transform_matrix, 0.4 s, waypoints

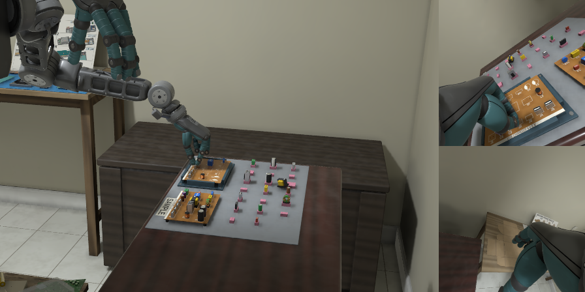R 633 -70 507, 0 0 -100, 100 0 0, 96, tips 15 -12 123, 21 106 124, 4 106 125, -13 107 122. L 195 651 38, 1 0 -100, -85 -53 -1, 0, tips 15 -40 124, 17 -51 125, 6 -44 70, -10 -40 62. Base. Camera 1262 -611 682, -58 74 -34, 78 62 2
right matrix: 0.000 1.000 0.000 0.633 1.000 0.000 0.001 -0.070 0.001 0.000 -1.000 0.507; gripper: 0.096; thumb: 0.015 -0.012 0.123; index: 0.021 0.106 0.124; middle: 0.004 0.106 0.125; ring: -0.013 0.107 0.122
left matrix: 0.527 -0.850 0.009 0.195 -0.850 -0.527 -0.001 0.651 0.005 -0.008 -1.000 0.038; gripper: 0.000; thumb: 0.015 -0.040 0.124; index: 0.017 -0.051 0.125; middle: 0.006 -0.044 0.070; ring: -0.010 -0.040 0.062
base: 0.000 0.000 0.000

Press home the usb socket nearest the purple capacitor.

right matrix: -0.001 1.000 0.000 0.632 1.000 0.001 0.000 -0.071 0.000 0.000 -1.000 0.506
left matrix: 0.528 -0.850 0.000 0.187 -0.850 -0.528 -0.007 0.644 0.006 0.004 -1.000 0.017; thumb: 0.016 -0.049 0.121; index: 0.018 -0.042 0.122; middle: 0.006 -0.044 0.067; ring: -0.010 -0.042 0.060
